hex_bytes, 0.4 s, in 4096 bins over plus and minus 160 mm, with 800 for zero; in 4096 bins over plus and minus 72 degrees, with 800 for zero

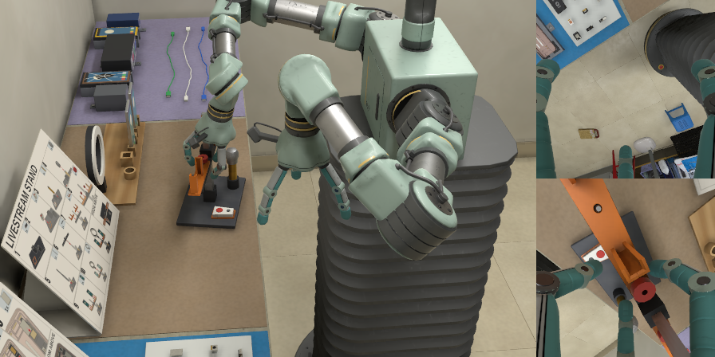R -156 986 1431, -24 97 9, -45 -19 87, 56, tips 0 -36 147, 31 18 147, -31 18 147. L 51 770 1002, 0 100 0, -8 0 100, 142, tips 0 82 147, 71 -41 147, -71 -41 147. Base. Camera 1959, -1 59 81, 100 1 0

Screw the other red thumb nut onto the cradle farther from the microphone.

7248457DF8008008009A8800800800800800800800800800800800800800800800000800800800800800800800800800800800800
